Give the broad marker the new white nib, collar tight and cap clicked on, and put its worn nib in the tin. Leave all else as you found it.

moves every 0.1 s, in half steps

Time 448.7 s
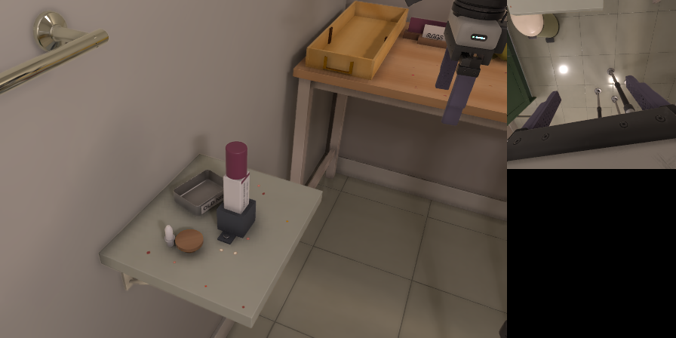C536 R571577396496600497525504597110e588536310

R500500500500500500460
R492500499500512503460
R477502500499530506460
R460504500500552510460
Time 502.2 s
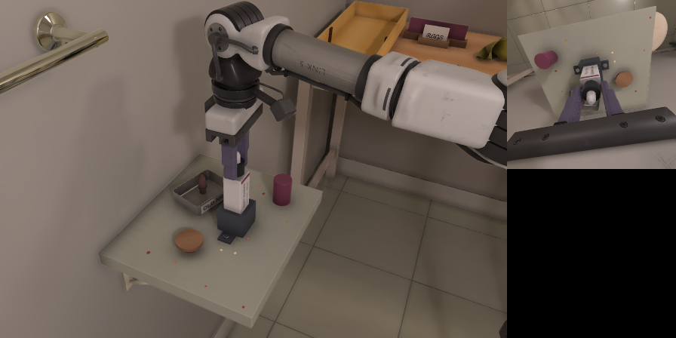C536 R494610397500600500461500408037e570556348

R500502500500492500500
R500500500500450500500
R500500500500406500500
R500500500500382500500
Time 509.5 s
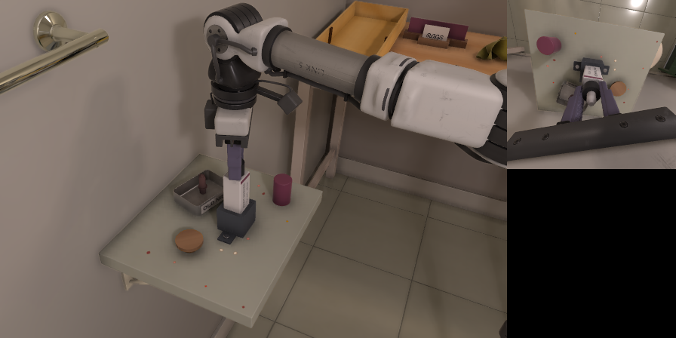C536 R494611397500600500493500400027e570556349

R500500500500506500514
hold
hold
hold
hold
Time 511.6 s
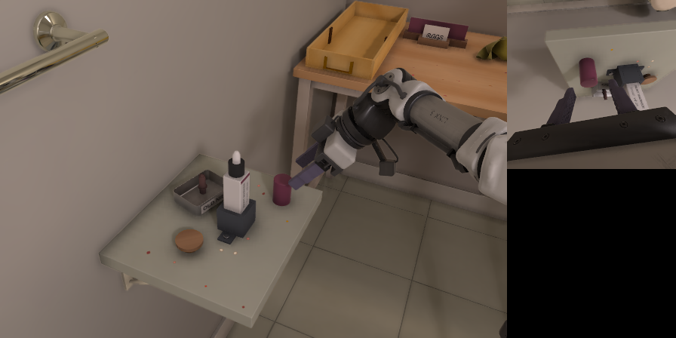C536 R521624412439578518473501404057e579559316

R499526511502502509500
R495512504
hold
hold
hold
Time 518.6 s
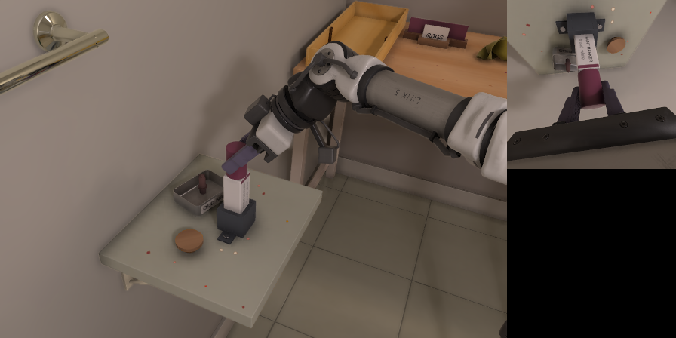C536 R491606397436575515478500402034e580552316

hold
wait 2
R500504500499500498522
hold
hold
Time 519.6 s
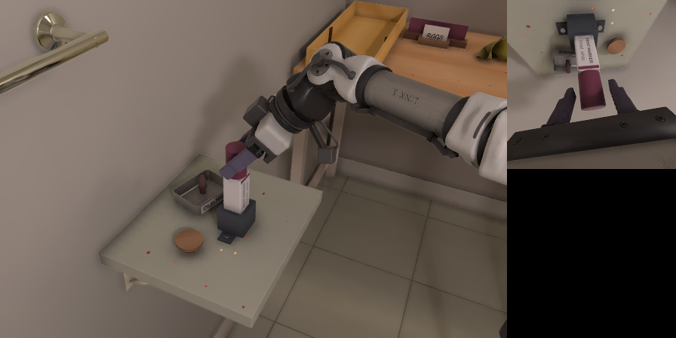C536 R491607397436576514478500402056e580552316

R509490498
R518478494
R533458490
R543442487
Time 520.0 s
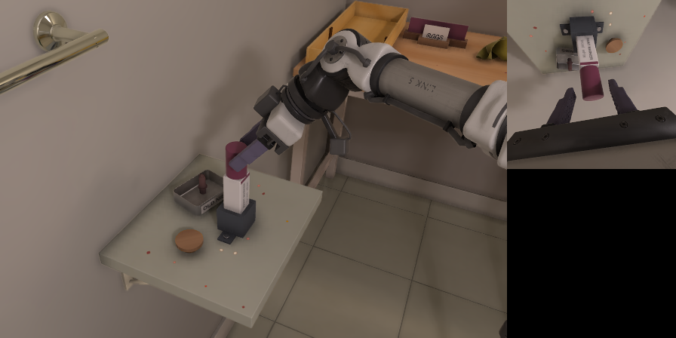C536 R496601396436576514478500402056e582549314

R546432488
R541432488
R530446492
R519466495
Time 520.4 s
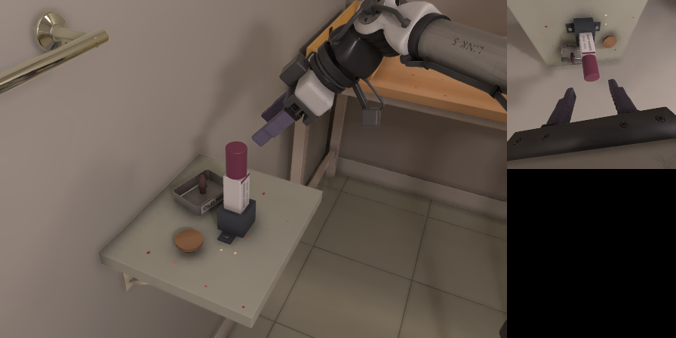C536 R504588394436576514478500402056e587541309

R508484497
hold
R500500500
hold
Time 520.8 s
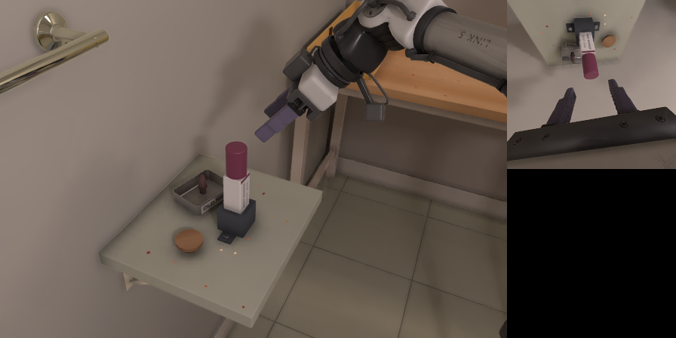C536 R504587394437576514478500402056e588539309

hold
hold
hold
hold
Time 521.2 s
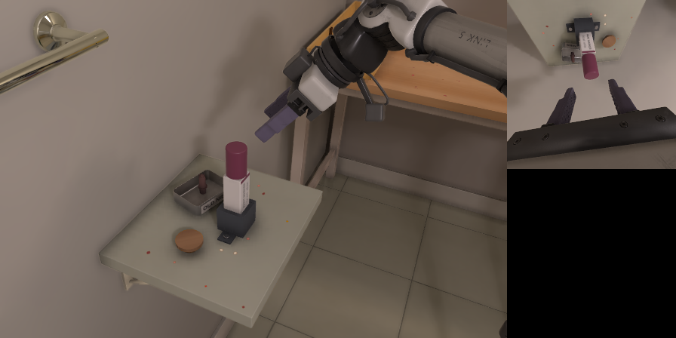C536 R504587394437576514478500402056e588539309

hold
hold
hold
hold
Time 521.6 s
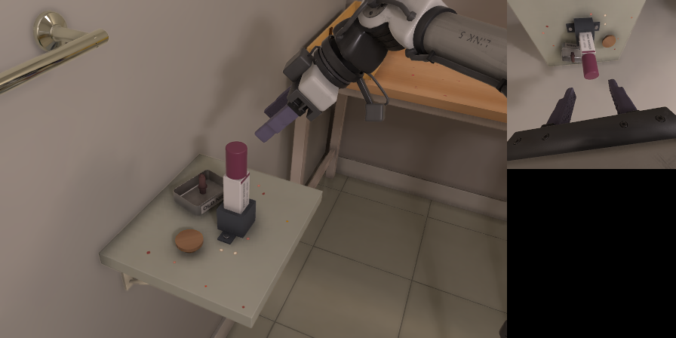C536 R504587394437576514478500402056e588539309

done
